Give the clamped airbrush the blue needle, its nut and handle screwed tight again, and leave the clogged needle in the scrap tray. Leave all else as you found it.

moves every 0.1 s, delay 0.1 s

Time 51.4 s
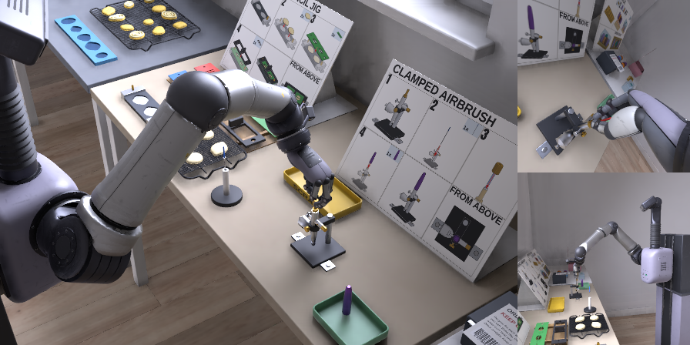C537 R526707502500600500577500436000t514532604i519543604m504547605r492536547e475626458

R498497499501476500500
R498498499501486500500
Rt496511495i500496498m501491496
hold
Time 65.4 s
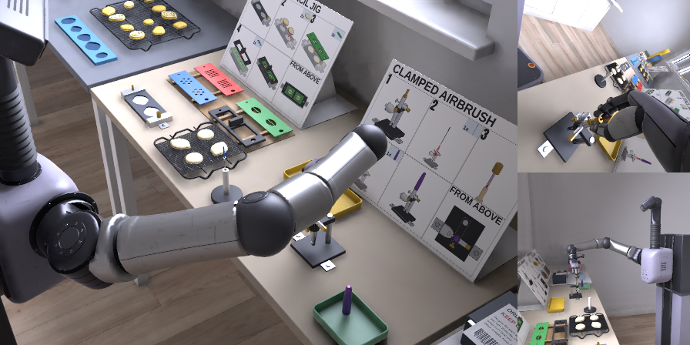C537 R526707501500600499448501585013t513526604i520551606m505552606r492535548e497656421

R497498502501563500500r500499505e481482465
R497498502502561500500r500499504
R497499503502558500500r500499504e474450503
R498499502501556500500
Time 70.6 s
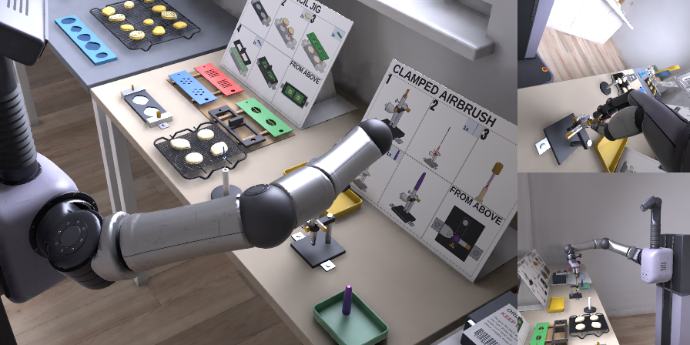C537 R526707501500600500421500562006t513529604i520546605m506549605r491536547e500657431

R498499499500555499500i500507500r500499503
R498499500501562500500r501498505
R498498501501564500500r501498506
R497498502502562500500r500499505
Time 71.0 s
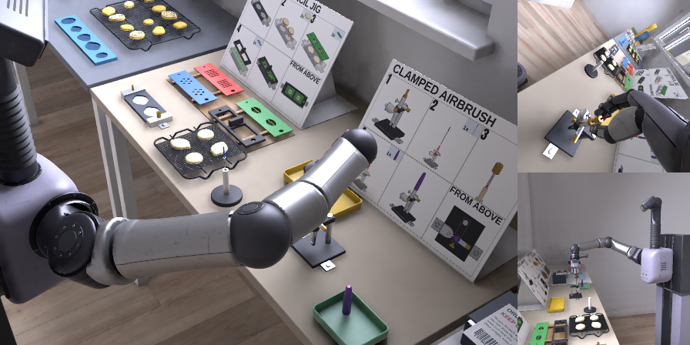C537 R526707501501600499472501596015t512525604i520553605m505553606r491535550e495654416

R497499503502560500500r500500504
R497499503502558500500
R498498502501556500500
R499498500501556500500
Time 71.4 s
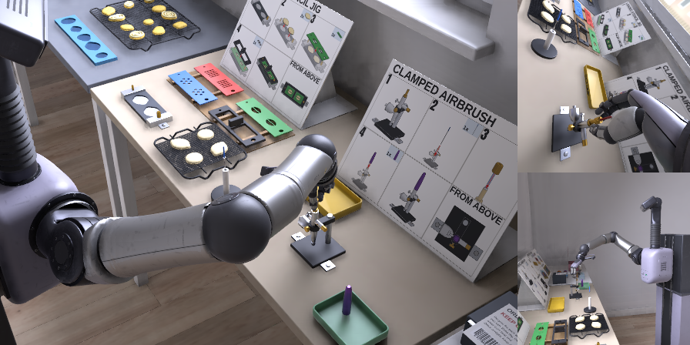C537 R525708502500600499542501591016t512525604i520554605m505553606r492534555e486636418

R500498499501557500500e441432581
R500498499501559500500
R500498501501561499500
R501499501501564499500
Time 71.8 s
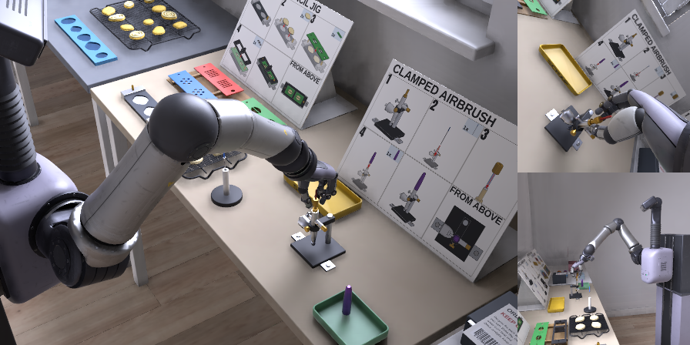C537 R525707501499600499589501545016t512525604i520554605m505553606r492534555e467617446

R501499502500565499500
R499499502500566499500
R498500502500565500500
R498500502500565500500e506525541
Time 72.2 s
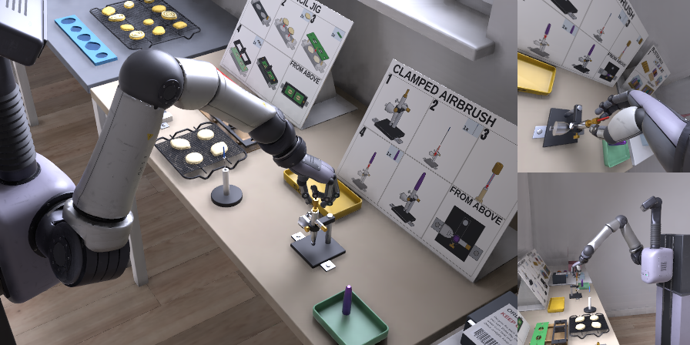C537 R526707501500600500595500469016t512525604i520554605m505553606r492534555e459620467

R498500501500565500500
R499500500500565500500
R499500500499565500500
R498500501500563501500t501502500i500498500m500496499e530537519
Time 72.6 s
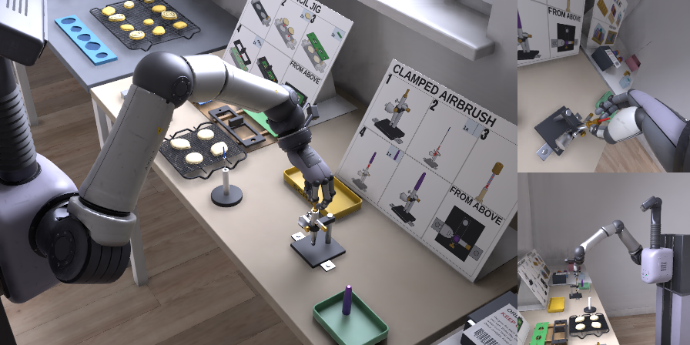C537 R526707502501600501545500411016t512525604i520554605m505553606r492534555e465631478

R498500501500551501500t501504500i500496500m500494499
R499499499500537501500m500495500
R499499498499521500500t500503500i499496500m500496500
R498499499499510500500t500503500i499496500m500501500
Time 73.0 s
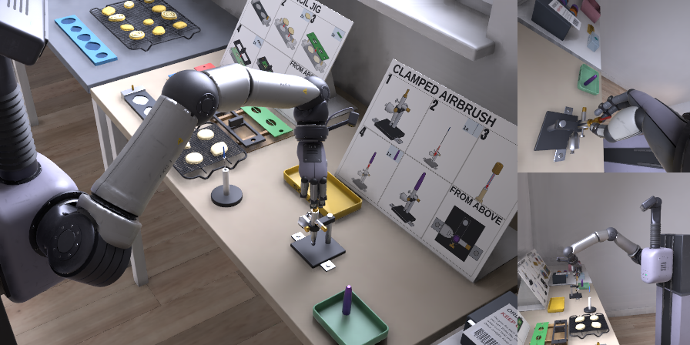C537 R526707502500600501489501401008t513529604i520550605m505549605r492534555e472639481

Rt500503500i500496500
R499499500t500498500i500496500
Ri500496500
Rt500501500i500499500
